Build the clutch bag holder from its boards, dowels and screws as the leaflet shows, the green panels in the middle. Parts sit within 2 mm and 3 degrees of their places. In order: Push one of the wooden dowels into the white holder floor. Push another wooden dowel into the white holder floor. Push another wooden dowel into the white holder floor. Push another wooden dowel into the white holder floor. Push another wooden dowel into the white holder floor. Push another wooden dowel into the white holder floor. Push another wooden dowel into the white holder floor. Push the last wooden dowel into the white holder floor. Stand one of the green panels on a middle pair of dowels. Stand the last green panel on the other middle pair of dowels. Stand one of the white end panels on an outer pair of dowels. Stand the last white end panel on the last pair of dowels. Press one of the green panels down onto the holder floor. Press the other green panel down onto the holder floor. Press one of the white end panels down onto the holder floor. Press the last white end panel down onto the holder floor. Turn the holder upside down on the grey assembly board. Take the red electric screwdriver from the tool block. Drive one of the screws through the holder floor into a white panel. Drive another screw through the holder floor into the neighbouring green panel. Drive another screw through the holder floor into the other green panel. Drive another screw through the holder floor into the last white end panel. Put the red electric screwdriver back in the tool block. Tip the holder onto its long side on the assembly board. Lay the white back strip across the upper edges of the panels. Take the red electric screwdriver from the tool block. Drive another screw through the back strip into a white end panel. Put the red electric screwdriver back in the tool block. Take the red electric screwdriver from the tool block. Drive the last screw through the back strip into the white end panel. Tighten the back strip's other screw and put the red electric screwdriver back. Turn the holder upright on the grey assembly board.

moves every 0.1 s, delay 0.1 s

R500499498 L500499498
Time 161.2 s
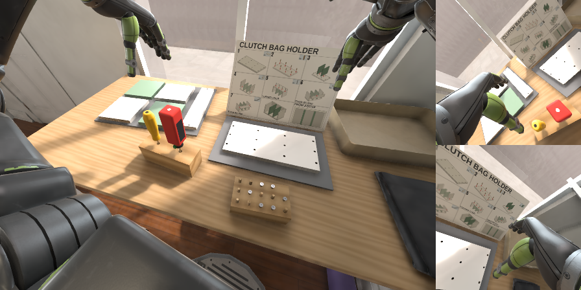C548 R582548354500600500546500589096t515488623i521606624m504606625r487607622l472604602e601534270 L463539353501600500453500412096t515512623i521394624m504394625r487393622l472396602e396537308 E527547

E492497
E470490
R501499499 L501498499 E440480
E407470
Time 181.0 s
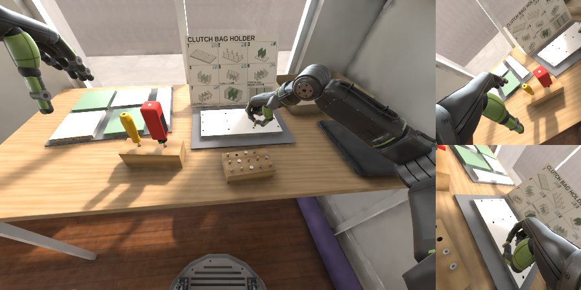C548 R538593364495600506439493579000t518537606i520554608m506544563r490542557l478541551e610568293 L434538320500600500499500400096t515512623i521394624m504394625r487393622l472396602e377527260 E500547

R530506543501502500500
R530507543
R530507543501501500500
R530506543501502500500
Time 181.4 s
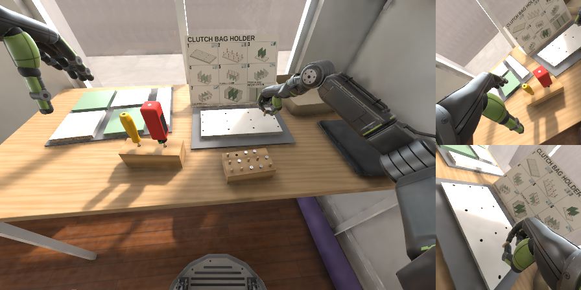C548 R551596384495600506440493580000t518537606i520554608m506545562r490543556l478542551e605568297 L434538320500600500499500400096t515512623i521394624m504394625r487393622l472396602e377527259 E500547

R527506539
R522505532501502500500
R514503521
R507501509501501499500
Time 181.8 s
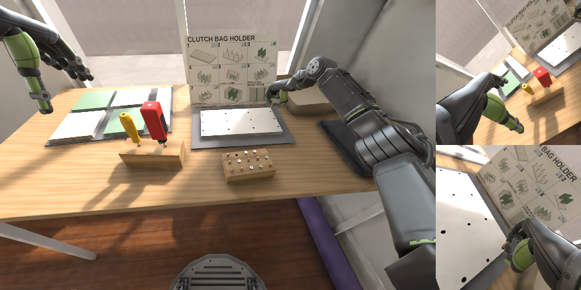C548 R562599400494600506442492581000t518537606i520554608m506545562r490543556l478542551e593565304 L434538320500600500499500400096t515512623i521394624m504394625r487393622l472396602e377527259 E500547

hold
R500498499
hold
hold
hold
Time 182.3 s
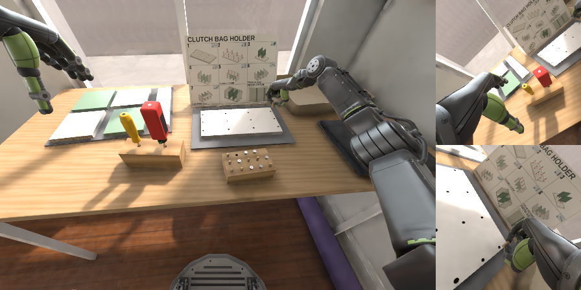C548 R563599401495600506442492581000t518537606i520554608m506545562r490543556l478542551e591564306 L434538320500600500499500400096t515512623i521394624m504394625r487393622l472396602e377527259 E500547

R499499499
R499499499
hold
hold
R500506499
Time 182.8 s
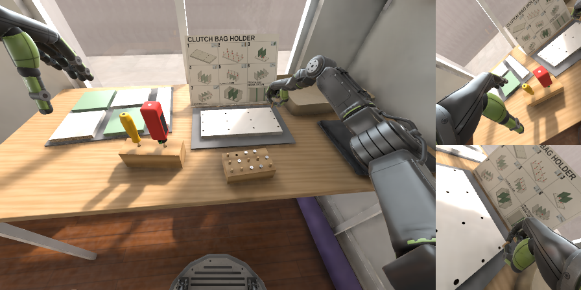C548 R563599401495600507442492581000t518537606i520554608m506545562r490543556l478542551e591564306 L434538320500600500499500400096t515512623i521394624m504394625r487393622l472396602e377527259 E500547

R499512499
R499512500
R500507501
R501505500
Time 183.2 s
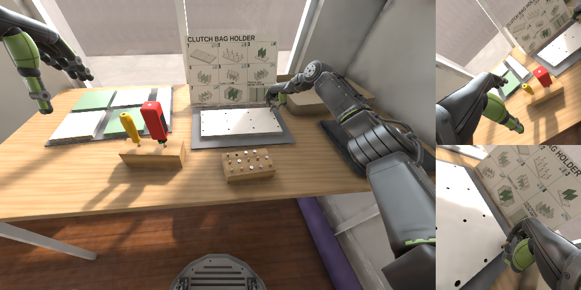C548 R562604401495600506442492581000t518537606i520554608m506545562r490543556l478542551e590566306 L434538320500600500499500400096t515512623i521394624m504394625r487393622l472396602e377527259 E500547

R501504500
hold
hold
hold
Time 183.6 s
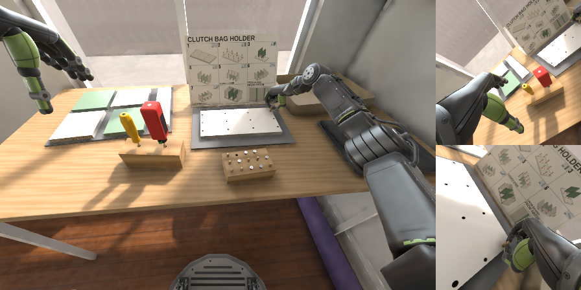C548 R562606402495600507442492581000t518537606i520554608m506545562r490543556l478542551e589567306 L434538320500600500499500400096t515512623i521394624m504394625r487393622l472396602e377527259 E500547

R500498499
R500496499
R501496500
R501497501
R501499500
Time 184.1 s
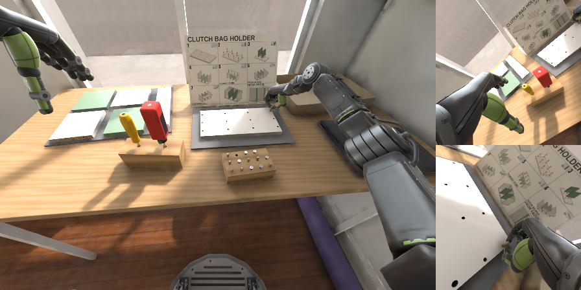C548 R563605402495600506442492581000t518537606i520554608m506545562r490543556l478542551e589567306 L434538320500600500499500400096t515512623i521394624m504394625r487393622l472396602e377527259 E500547

R501500499
Rt503508496i501493495
R501500499
hold
R501500499
hold
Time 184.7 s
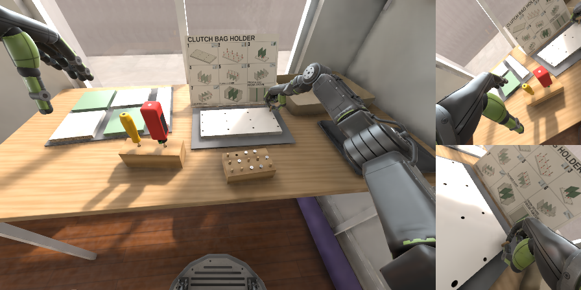C548 R563605402495600507442492581000t519537606i521554608m506545562r490543556l478542551e589567307 L434538320500600500499500400096t515512623i521394624m504394625r487393622l472396602e377527259 E500547

hold
R501498499
R501496499
hold
R502497499
R502499499
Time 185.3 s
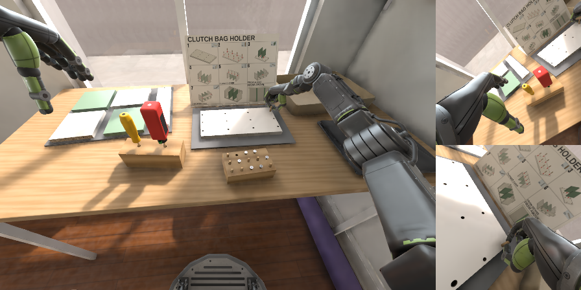C548 R563605402496600506442492581000t519537606i521554608m506545562r490543556l478542551e589566307 L434538320500600500499500400096t515512623i521394624m504394625r487393622l472396602e377527259 E500547

R502501499
R501502499
hold
hold
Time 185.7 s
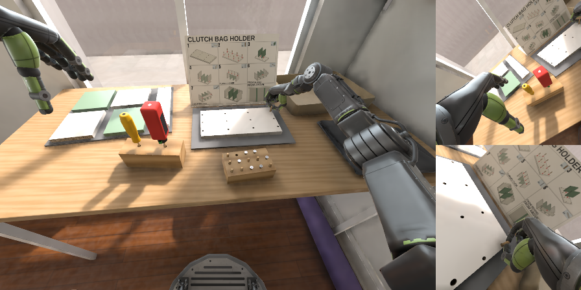C548 R563606403495600507442492581000t520537606i521554608m506545562r490543556l478542551e589567307 L434538320500600500499500400096t515512623i521394624m504394625r487393622l472396602e377527259 E500547

hold
R500495498
R499491497
R498488497
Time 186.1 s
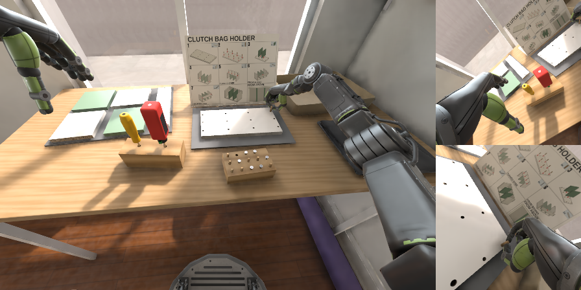C548 R563604402496600507442492581000t520537606i521554608m506545562r490543556l478542551e589566306 L434538320500600500499500400096t515512623i521394624m504394625r487393622l472396602e377527259 E500547

R498489497e503493500
R499493498
hold
hold
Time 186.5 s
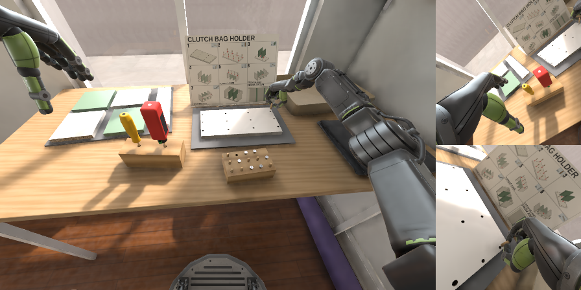C548 R563601402496600507442492581000t520537606i521554608m506545562r490543556l478542551e590564306 L434538320500600500499500400096t515512623i521394624m504394625r487393622l472396602e377527259 E500547

R501504499
R503507500
R503507500
R501505500
